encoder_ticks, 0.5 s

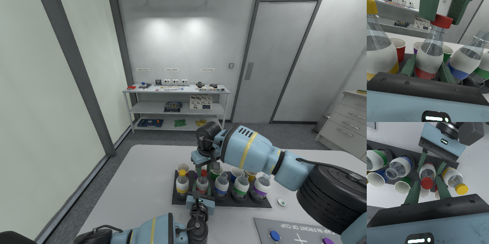R joints 104 2 -87 64 -97 90 -156, 544 27 187, -1 0 -100, -63 78 0, 40. L joints 50 13 -72 92 -47 -70 -94, 549 28 92, 98 3 -18, 3 -100 -1, 52. Torso joints 454. Base. Camera 172 23 646, 84 22 -49, 25 -97 0
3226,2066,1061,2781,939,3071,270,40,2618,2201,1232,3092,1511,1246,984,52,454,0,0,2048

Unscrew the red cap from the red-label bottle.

3203,2063,1099,2777,903,3096,966,40,2620,2200,1231,3087,1507,1248,987,47,454,0,0,2048
